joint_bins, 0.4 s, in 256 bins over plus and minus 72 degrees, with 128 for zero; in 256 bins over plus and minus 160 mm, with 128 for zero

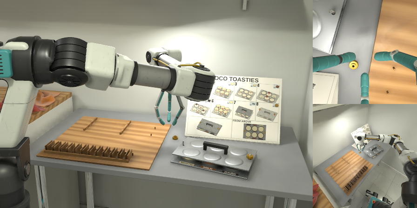R joints 49 70 -46 100 77 -94 -30, 526 -506 863, 0 1 -100, 59 81 1, 37, tips 0 -25 200, 22 13 200, -22 12 200. Torso joints 340. Base. Camera -870 -398 1421, 95 -4 -32, -3 -100 1

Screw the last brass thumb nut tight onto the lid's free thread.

127 125 132 123 125 125 184 55 128 128 128 128 128 128 128 128 128 128 128 128 128
